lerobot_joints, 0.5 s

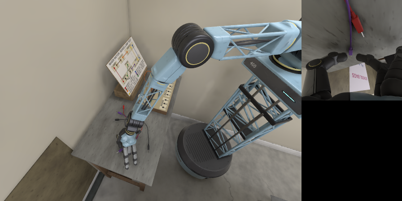R joints 6 86 4 73 -82 -10 -30, 878 16 825, 40 20 -90, -33 94 6, 23, tips 0 -24 158, 30 124 157, 0 22 160, -30 125 157. Torso joints 852. Base. Camera 820 333 1732, -20 -58 -79, -96 26 6
{"j1.pos": 5.6, "j2.pos": 85.7, "j3.pos": 3.6, "j4.pos": 73.1, "j5.pos": -82.2, "j6.pos": -10.3, "j7.pos": -30.1, "grip.pos": 15, "thumb_x.pos": 0.0, "thumb_y.pos": -24.2, "thumb_z.pos": 158.1, "index_x.pos": 30.3, "index_y.pos": 124.5, "index_z.pos": 157.0, "middle_x.pos": 0.0, "middle_y.pos": 22.1, "middle_z.pos": 160.3, "ring_x.pos": -30.3, "ring_y.pos": 124.7, "ring_z.pos": 156.8, "t1.pos": 851.8, "forward.pos": 0.0, "left.pos": 0.0, "turn_left.pos": 0.0}

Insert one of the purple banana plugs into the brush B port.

{"j1.pos": 5.4, "j2.pos": 88.4, "j3.pos": 3.4, "j4.pos": 70.3, "j5.pos": -82.3, "j6.pos": -10.4, "j7.pos": -29.9, "grip.pos": 15, "thumb_x.pos": 0.0, "thumb_y.pos": -24.7, "thumb_z.pos": 158.2, "index_x.pos": 30.3, "index_y.pos": 124.5, "index_z.pos": 157.0, "middle_x.pos": 0.0, "middle_y.pos": 22.4, "middle_z.pos": 160.3, "ring_x.pos": -30.3, "ring_y.pos": 124.2, "ring_z.pos": 157.3, "t1.pos": 851.8, "forward.pos": 0.0, "left.pos": 0.0, "turn_left.pos": 0.0}
